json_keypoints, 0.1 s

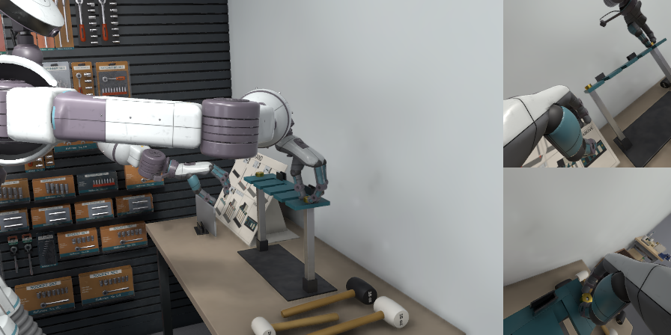R 769 -179 291, 0 1 -100, 49 -87 -1, 18, tips 22 39 153, 30 77 154, 5 76 154. L 645 257 202, 54 -15 -83, -80 21 -56, 34, tips 21 -31 153, 29 -85 154, 6 -85 154. Base. Camera 114 -1455 693, 35 91 -22, 93 -37 -4
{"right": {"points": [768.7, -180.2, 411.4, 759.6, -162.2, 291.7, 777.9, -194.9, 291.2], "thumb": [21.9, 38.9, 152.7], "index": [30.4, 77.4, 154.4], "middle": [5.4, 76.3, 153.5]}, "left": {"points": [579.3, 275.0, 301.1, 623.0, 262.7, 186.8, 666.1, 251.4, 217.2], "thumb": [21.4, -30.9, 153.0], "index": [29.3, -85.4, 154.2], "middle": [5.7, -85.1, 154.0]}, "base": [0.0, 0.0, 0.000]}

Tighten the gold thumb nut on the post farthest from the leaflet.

{"right": {"points": [769.5, -178.6, 412.4, 764.5, -160.6, 292.4, 772.7, -197.0, 292.4], "thumb": [20.9, 38.9, 152.7], "index": [30.4, 78.4, 154.4], "middle": [5.5, 77.3, 153.5]}, "left": {"points": [579.5, 275.2, 302.0, 623.4, 262.9, 187.8, 666.4, 251.5, 218.2], "thumb": [21.5, -30.9, 152.8]}, "base": [0.0, -0.1, 0.000]}
